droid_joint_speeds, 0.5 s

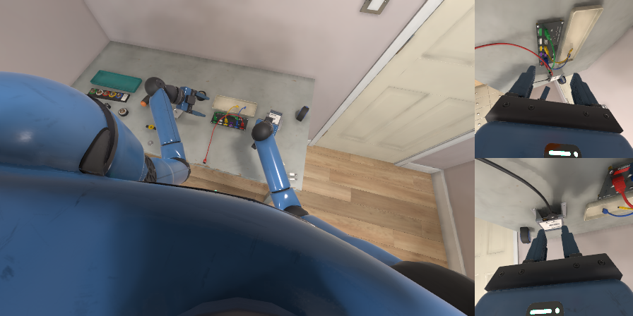R joints -38 14 90 -29 -70 41, 584 55 104, 70 -2 -71, 3 100 0, 31. L joints 38 16 99 46 -106 -115, 527 365 160, 45 -52 -73, 87 7 49, 70. Torso joints 676. Camera 84 21 797, 37 14 -92, 37 -93 0

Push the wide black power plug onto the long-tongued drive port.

[-0.05, -0.18, 0.53, 0.02, -0.32, -0.13, 0.26, 0.00, 0.00, 0.00, 0.00, 0.00, 0.00, 0.26, 0.000]
